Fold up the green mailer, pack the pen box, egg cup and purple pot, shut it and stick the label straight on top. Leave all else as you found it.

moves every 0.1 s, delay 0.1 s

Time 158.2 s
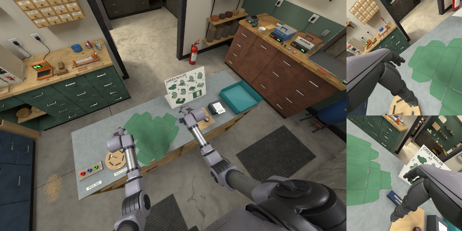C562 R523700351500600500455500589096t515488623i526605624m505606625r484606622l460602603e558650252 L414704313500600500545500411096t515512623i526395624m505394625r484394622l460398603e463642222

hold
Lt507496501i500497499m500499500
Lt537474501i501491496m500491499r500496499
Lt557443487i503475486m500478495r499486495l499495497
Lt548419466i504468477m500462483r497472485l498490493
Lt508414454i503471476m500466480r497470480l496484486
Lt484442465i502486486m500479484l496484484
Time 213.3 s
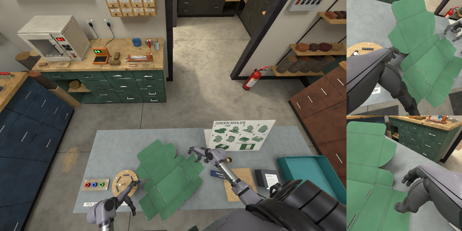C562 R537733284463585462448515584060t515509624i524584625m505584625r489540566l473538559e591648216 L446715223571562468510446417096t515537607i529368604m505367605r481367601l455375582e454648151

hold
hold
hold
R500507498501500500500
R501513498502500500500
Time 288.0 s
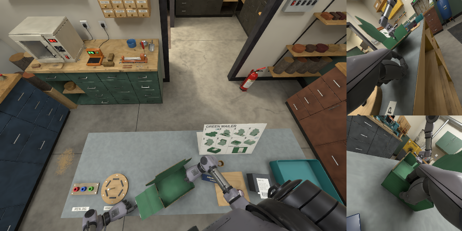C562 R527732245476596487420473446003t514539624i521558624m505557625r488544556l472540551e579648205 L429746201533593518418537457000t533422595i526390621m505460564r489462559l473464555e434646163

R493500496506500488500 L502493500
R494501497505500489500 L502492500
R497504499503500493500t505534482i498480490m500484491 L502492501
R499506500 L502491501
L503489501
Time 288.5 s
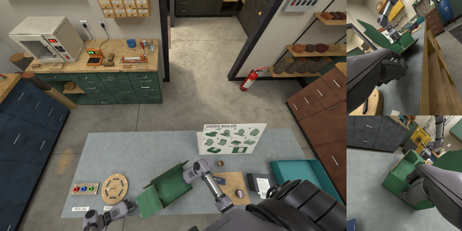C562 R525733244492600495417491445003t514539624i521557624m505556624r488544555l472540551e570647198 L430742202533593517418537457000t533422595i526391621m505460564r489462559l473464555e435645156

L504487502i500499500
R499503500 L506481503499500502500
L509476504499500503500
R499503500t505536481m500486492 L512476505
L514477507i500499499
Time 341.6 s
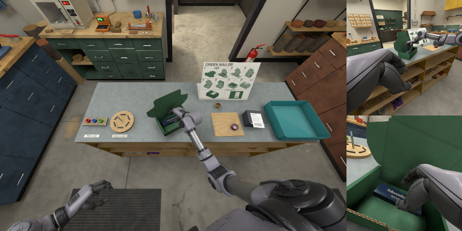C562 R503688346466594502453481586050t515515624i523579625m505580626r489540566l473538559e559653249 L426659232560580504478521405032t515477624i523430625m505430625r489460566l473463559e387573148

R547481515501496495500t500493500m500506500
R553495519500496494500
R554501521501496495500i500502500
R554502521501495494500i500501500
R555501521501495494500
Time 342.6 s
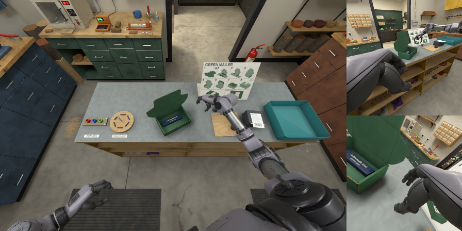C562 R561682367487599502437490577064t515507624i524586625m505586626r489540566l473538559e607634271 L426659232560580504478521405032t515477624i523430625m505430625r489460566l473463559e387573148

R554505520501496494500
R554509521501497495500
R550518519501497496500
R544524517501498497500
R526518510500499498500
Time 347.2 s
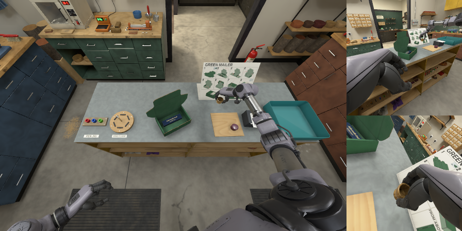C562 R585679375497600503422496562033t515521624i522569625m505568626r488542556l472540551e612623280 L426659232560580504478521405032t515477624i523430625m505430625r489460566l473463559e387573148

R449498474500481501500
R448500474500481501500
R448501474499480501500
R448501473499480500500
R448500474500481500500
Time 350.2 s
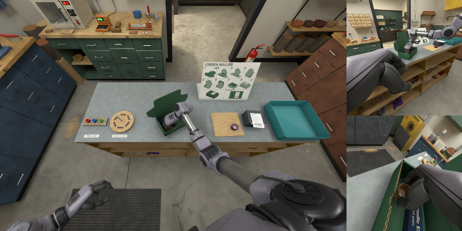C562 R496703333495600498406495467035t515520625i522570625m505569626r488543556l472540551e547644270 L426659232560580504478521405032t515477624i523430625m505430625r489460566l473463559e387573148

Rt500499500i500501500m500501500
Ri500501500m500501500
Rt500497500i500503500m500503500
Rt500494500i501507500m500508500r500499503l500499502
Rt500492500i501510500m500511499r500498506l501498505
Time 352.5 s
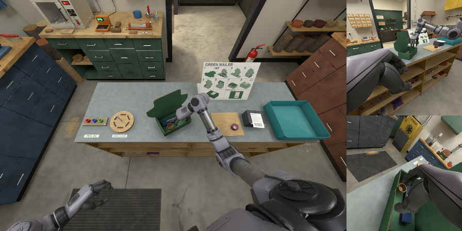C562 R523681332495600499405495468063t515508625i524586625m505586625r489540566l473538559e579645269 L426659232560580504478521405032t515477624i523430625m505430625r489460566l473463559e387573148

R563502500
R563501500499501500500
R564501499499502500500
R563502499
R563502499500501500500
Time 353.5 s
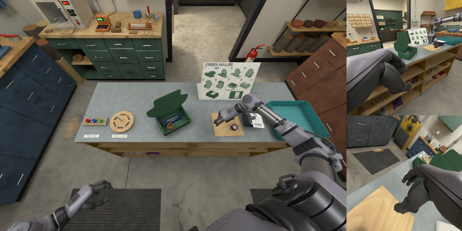C562 R592683331495600499404495474064t515507625i524586625m505586625r489540566l473538559e635604269 L426659232560580504478521405032t515477624i523430625m505430625r489460566l473463559e387573148

R559517500
R551524500
R529518498
hold
R501501500
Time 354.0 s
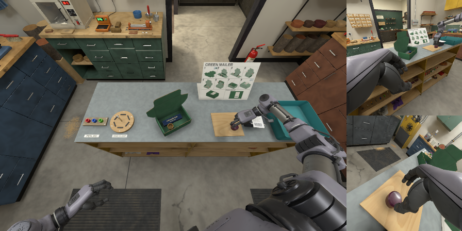C562 R617690331494600499403494476064t515507625i524586625m505586625r489540566l473538559e632608271 L426659232560580504478521405032t515477624i523430625m505430625r489460566l473463559e387573148

hold
R499500500
hold
hold
hold
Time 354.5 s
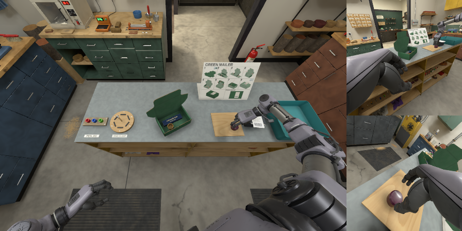C562 R617691331495600499403495475064t515507625i524586625m505586625r489540566l473538559e632608271 L426659232560580504478521405032t515477624i523430625m505430625r489460566l473463559e387573148

R499500500
hold
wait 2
R503516500
R505531500
R501531499
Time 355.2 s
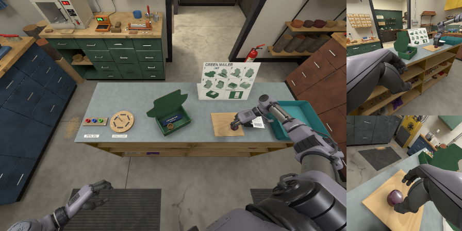C562 R618695331495600499403495475064t515507625i524586625m505586625r489540566l473538559e627614272 L427659232560580504478521405032t515477624i523430625m505430625r489460566l473463559e387573148

R500521500
R501511501
R500504500
hold
Rt500501500i500498500m500498500
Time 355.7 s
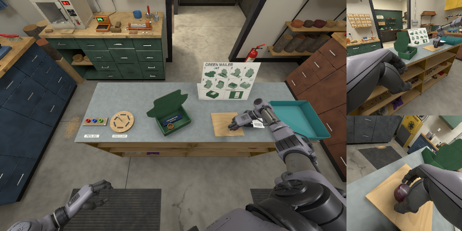C562 R618703331495600499403495475064t515507625i524586625m505586625r489540566l473538559e622619274 L426659232560580504478521405032t515477624i523430625m505430625r489460566l473463559e387573148

Rt500505500i500495500m500495500
hold
Rt500504500i500495500m500495500
Rt500504500i500495500m500495500
Rt500504500i500495500m500495500
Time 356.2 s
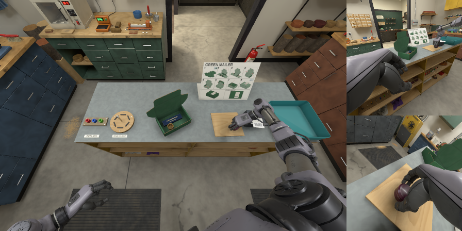C562 R618703331495600499403495475053t515512625i523580625m505580625r489540566l473538559e622618274 L426659232560580504478521405032t515477624i523430625m505430625r489460566l473463559e387573148

Rt500504500i500495500m500495500
Rt500504500i500495500m500495500
Rt500499500i500495500m500501500
Rt500501500i500499500m500499500
Rt501509499i500497499m500496499r500500499l500500499
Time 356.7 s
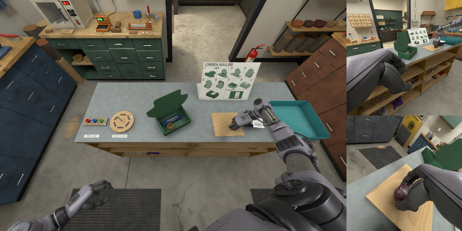C562 R618703331495600499403495475046t515514625i523574626m505576625r489540566l473538559e622618274 L426659232560580504478521405032t515477624i523430625m505430625r489460566l473463559e387573148

Rt501516498i500495499m500493498r500500497l500500497
Rt501519497i499492499m500492498
Rm500491498r500500497l500500497
Rt501518496i499490498m500490497r500500497
Rt501518497l500500498
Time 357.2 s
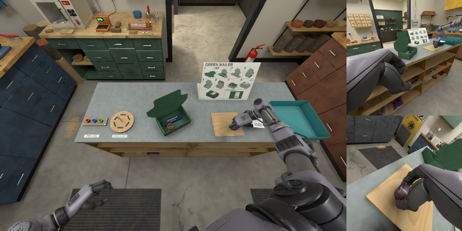C562 R618703331495600499403495475043t515517624i523573626m505575625r489540561l473538555e622618274 L426659232560580504478521405032t515477624i523430625m505430625r489460566l473463559e387573148

Rr500500497l500500498
R500497501
R501483501m500490498r500501497l500501498
R501467500
R500453500
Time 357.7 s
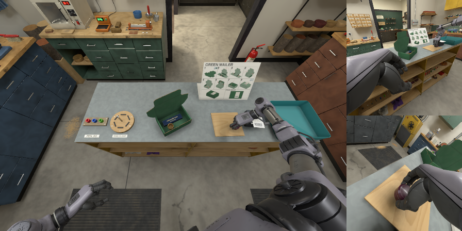C562 R619696331495600499403495475043t515516624i523573625m505575625r488541557l473538553e629613272 L426659232560580504478521405032t515477624i523430625m505430625r489460566l473463559e387573148

R492450501i499492499r500501499l500501499
R474462502500499501500
R456477502500498501500
R446491502r500502499l500501499
R444497504500499501500
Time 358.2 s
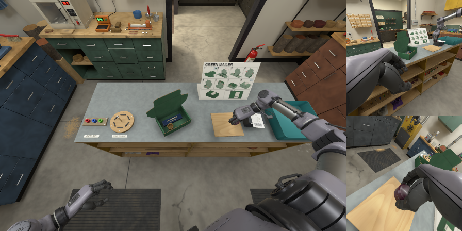C562 R602679332496600499404496473043t515516624i523573626m505575625r488542556l472540551e637598271 L426659232560580504478521405032t515477624i523430625m505430625r489460566l473463559e387573148

R444499504500498501500
R444500504
R443500505500499500500
R444500505500499500500
R444500507500498501500
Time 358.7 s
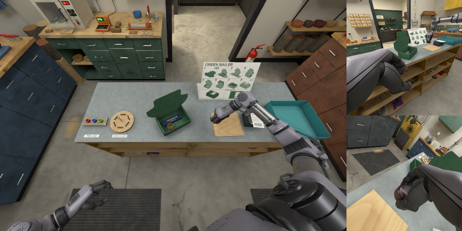C562 R571679335495600498404495471043t515516624i523573626m505575625r488543555l472540551e622621271 L426659232560580504478521405032t515477624i523430625m505430625r489460566l473463559e387573148

R445500509
R446500511501499500500
R444500511501499500500
R444501509500499500500
R445501506500499500500
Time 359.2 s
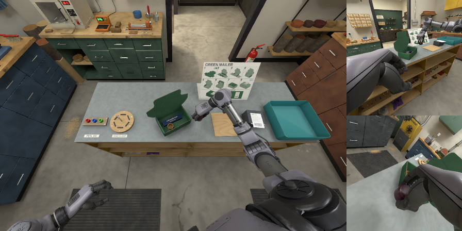C562 R540679340495600498405494469043t515516624i523573626m505575625r488543555l472540551e590639276 L426659232560580504478521405032t515477624i523430625m505430625r489460566l473463559e387573148

R446502501500499500500
R447505499500499500500
R453515502
R463524506501499500500
R480517504
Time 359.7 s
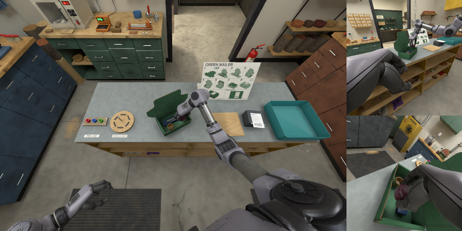C562 R514686342495600498406494467043t515516624i523573626m505575625r488543555l472540551e562642278 L426659232559580504478521405032t515477624i523430625m505430625r489460566l473463559e387573148

R494505501
hold
R501500500500500500500
R501502500
R502514499
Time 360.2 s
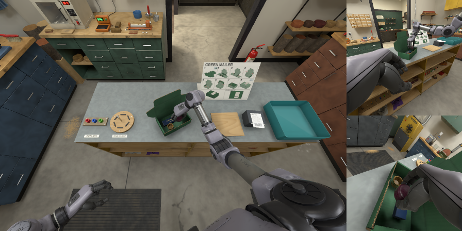C562 R512687342495600498406495466043t515516624i523573626m505575625r488543555l472540551e560642278 L426659232560580504478521405032t515477624i523430625m505430625r489460566l473463559e387573148

R502526498
R502532497
R503530498
R503524498t502519497i499491498
R502516499
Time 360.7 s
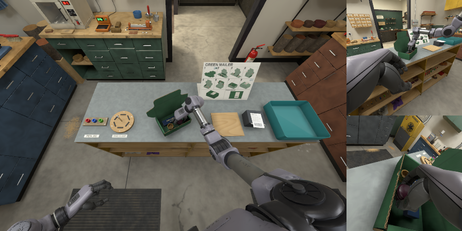C562 R514702341495600498406494466043t515516624i523573626m505575625r488543555l472540551e559642277 L426659232560580504478521405032t515477624i523430625m505430625r489460566l473463559e387573148

R500508501
R499502503
R498500503
R498500502
hold
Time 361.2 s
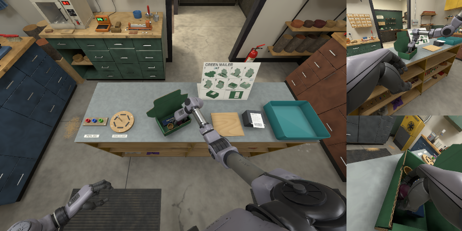C562 R513704342495600498406495466043t515516624i523572625m505575625r488543555l472540551e558642278 L426659232560580504478521405032t515477624i523430625m505430625r489460566l473463559e387573148

R500501501t501514498i500494499m500493498
Rt500505500i500498500m500498500
Rt500499500i500501500m500501500
hold
Rt500499500m500501500
Ri500501500
Rt500497500i500503500m500503500
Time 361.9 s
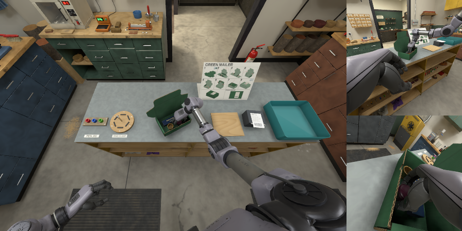C562 R513704342495600498406495466047t515514625i523575626m505577626r488543555l472540551e558641278 L426659232560580504478521405032t515477624i523430625m505430625r489460566l473463559e387573148

Rt500494500i501509500m500506500r500499503l500499502
Rt500496500r500499505l500499504
Rt500499500r500499505l500499504
Ri500501500r500499505l500499505
Rt500501500r500499505l500499504
Rr500498504l500499504
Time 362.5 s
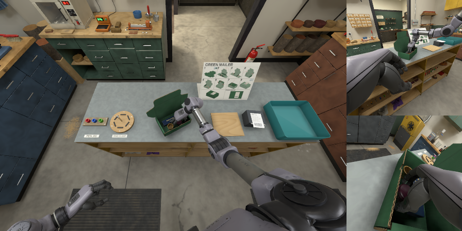C562 R513704342495600498406495467058t515510625i524583626m505582626r488542562l473538557e558641278 L426659232560580504478521405032t515477624i523430625m505430625r489460566l473463559e387573148

hold
Rr500499501
R500499500 L501499503500499499500
R500492500 L506493521501492493500
R501482499 L512485540501485487500
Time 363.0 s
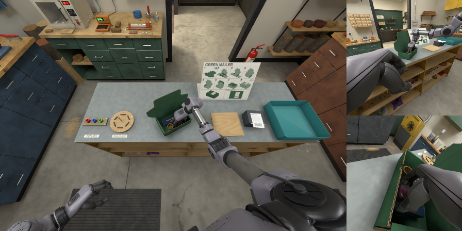C562 R513704342495600498406495467057t515510625i524583626m505583626r489540566l473538560e558642278 L427658234561579505481521404032t515477624i523430625m505430625r489460566l473463559e389580144

R502470499 L516482549502481484500
R500460501 L516481552503480484500
R499454502 L516480552503480484500
R500455499498502500500t500501500i500499500m500498500 L516480552502480483500
R498461492491509504500t500505500i500495500m500494500 L516481550502480483500
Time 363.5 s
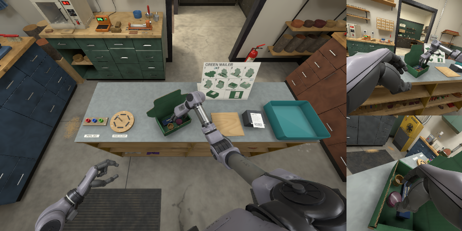C562 R513684342495600499406495467057t515510625i524583626m505582626r489540566l473538560e562642278 L436647261575558532521525405032t515477624i523430625m505430625r489460566l473463559e419630144

R496466486484517509500t500508500i499492500m500491500 L515482547502481485500
R496469483480520511500t500510500i499490500m500494500 L510489528501488491500
R494469481479521511500t500504500i499495500m500494500 L503496510
R492470479479522512500t500504500i500496500 L499500500
R494471480480522512500t500500499m500499499
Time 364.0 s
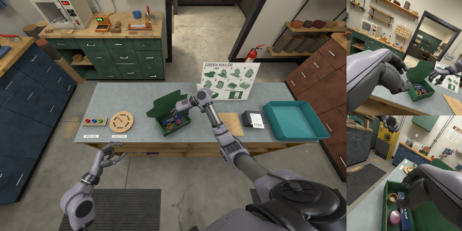C562 R509665332475593474403475504038t515520625i523573626m505572626r489540566l473538560e578644273 L440641278576543549545520413032t515477624i523430625m505430625r489460566l473463559e443648159

R496470481480522512500t500506499i500495499m500497499l500500499
R495469480480522512500t500501500i500499500m500499500l500499500
R494470480480521512500t500502500i500499500m500499500l500499500
R495470480479521512500i500501500l500500501
R495471480480521511500l500501500
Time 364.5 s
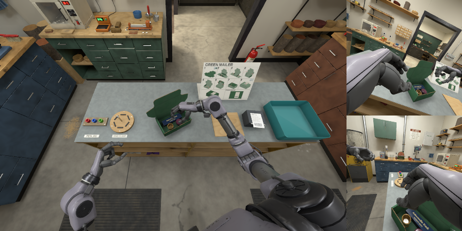C562 R506647321443572460421466551032t515523624i522570625m505570625r489540566l473537560e597643262 L441641278576543549545521413032t515477624i523430625m505430625r489460566l473463559e443648159

R494471479480522511500
R494471478480522512500
R494472479481520511500
R497482487488513507500
hold
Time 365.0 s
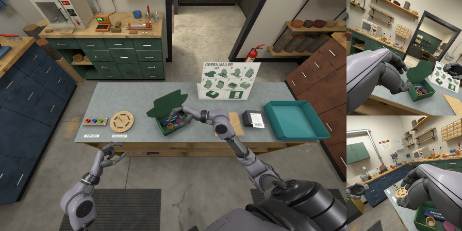C562 R502631310417544466454479586032t515523624i523570625m505570625r489540566l473538559e599647243 L441641278576543549545521413032t515477624i523430625m505430625r489460566l473463559e443648159

hold
hold
B501499500
B504495500
B511488501
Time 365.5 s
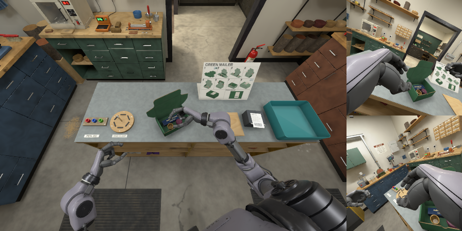C562 R502631310416543467455480587032t515523624i523570625m505570625r489540566l473538559e599647244 L441641278576543549545521413032t515477624i523430625m505430625r489460566l473463559e444648160

B519478502
R500499502 B527469503
B532463504
B537457504
B541453504
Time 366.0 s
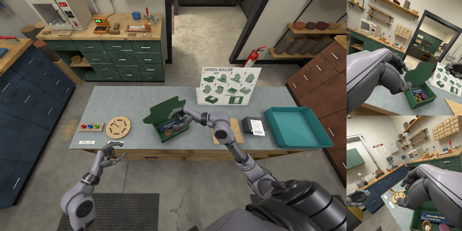C562 R505630316416543467455479587032t515523624i523570625m505570625r489540566l473538559e603647252 L443640284576543549545521413032t515477624i523430625m505430625r489460566l473463559e447648168

B542452504
B542452505
B541453505
B537458504
B532463503
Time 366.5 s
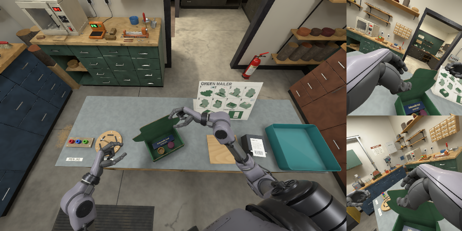C563 R502630314416543467455479587032t515523624i523570625m505570625r489540566l473538559e600647251 L441641282575543550545521413032t515477624i523430625m505430625r489460566l473463559e445648165

B527469503
B521476502
B513485501
B505494501
hold
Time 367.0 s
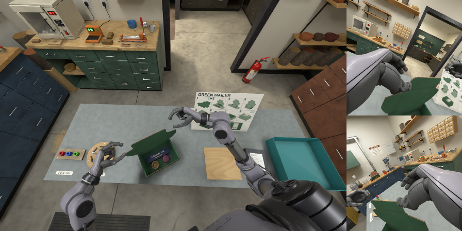C562 R498630309416543467455479587032t515523624i523570625m505570625r489540566l473538559e595647243 L437641277576543549545521413032t515477624i523430625m505430625r489460566l473463559e440648158

hold
hold
hold
R500520499502500501500
R498538497503500502500i500499500m500499500 L502501501t500498500i500501500m500502500
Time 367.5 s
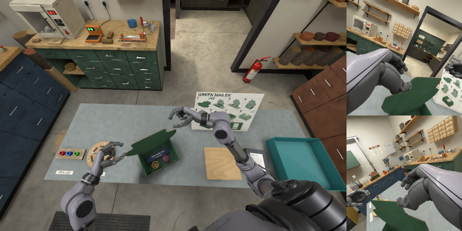C563 R498631308416543467455479587032t515523624i523570625m505570625r489540566l473538559e594647240 L437641276576543549545521413032t515477624i523430625m505430625r489460566l473463559e439648157

R488533493t500504500i500495500m500496500 L509506505501500500500t500495500i500505500m500505500
R478521491m500496500 L518511512502500501500m500505500
R474514491t500504500i500496500m500496500 L522513515t500499500i500501500m500501500
R476512491t500503500i500497500m500496500 L522512514501500501500t501492498i500503499m500504498r500500499
R481509492t500503500i500495500m500496500 L516510511t500499500i500501500m500502500r500500499
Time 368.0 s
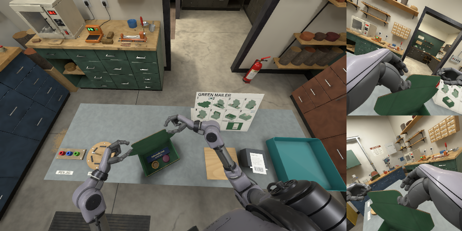C563 R488645304415542468455476586023t515528624i522565625m505565625r489540566l473538559e572653226 L444645281575543550545523414024t515472624i522434625m505434625r489460566l473463559e459653168

R488505495t500503500m500495500 L510506507t500497500i500504500m500504500r500500501
R494503498t500504500i500495500m500495500 L505502503t500499501m500503501r500500501
Ri500495500m500495500 Lt500497500i500504500m500505500
Rt500504500i500495500m500495500 Lt500496500i500504500m500505500
Rt500504500i500495500m500495500 Lt500496500i500504500m500505500
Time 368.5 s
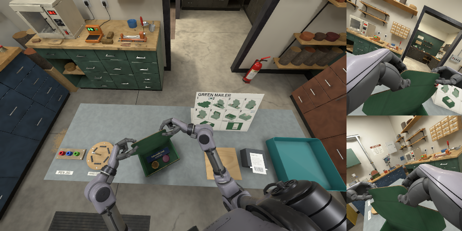C563 R484648302415543468455476586010t515532624i521558625m505558625r489540566l473538559e566654223 L448648284575543550545523414013t515467624i522439625m505440625r489460567l473463559e464654171

Rt500504500i499495500m500495500 Lt500496500i500504500m500505500
Rt500504500i500495500m500495500 Lt500496500i500504500m500505500
Rt500504500i500498500 Lt500496500i500504500m500505500
R501500499502500501500t500506498i500495498m500498498 L500501499502500501500t500496500i500505500
R503501495511500506500t502518493i499489495m500493495r500501498l500500498 L502502495511500505500t500501500i500505500
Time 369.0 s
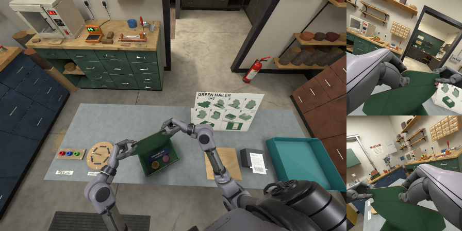C563 R484648302415543468455476586001t515537625i521553626m505551625r489540566l473538559e566654223 L448647284575543550545524414001t515462625i521445625m505448626r489460567l473463559e464654170

R505503490519500510500t504529486i499482492m500488492r500500497 L505503490520500510500t501488496i500506498m500506497r500500498
R507504488521500511500t504532484i498481491m500488493r500500497l500500497 L507505488522500511500t503475489i499511494m500511493r500500497l500500498
R506505490520500510500i498480490m500488493r500500497 L506505489520500510500t504466482i499517491m500515490r500500497
R505505491520500510500i498478490r500500497l500500498 L506505490520500510500t503469483m500514491r500500497l500500497
R505506490519499510500r500500497l500500498 L506505490520500510500t503470484i498520491m500515491r500500497
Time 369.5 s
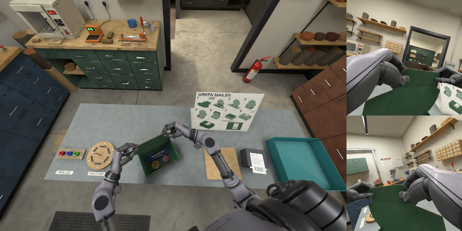C563 R486648298408536481463441572000t517540623i521554626m505549623r489540561l473538556e581651220 L451649279568536564537559428000t516458623i521444626m505450624r489460563l473462557e459651157

R505507491519499510500t502529485i498477489r500501497l500500498 L505506491519500510500t502471485r500500497l500500498
R504508493519500509500 L504506493518500509500i498521490r500500497l500500498
R503508494519500509500i498476488r500501498l500501498 L504507494519500510500
R504509493520500510500 L504508493520501510500r500499497l500499498
R504512493524499512500t501528486r500501498l500501498 L504511493524501512500
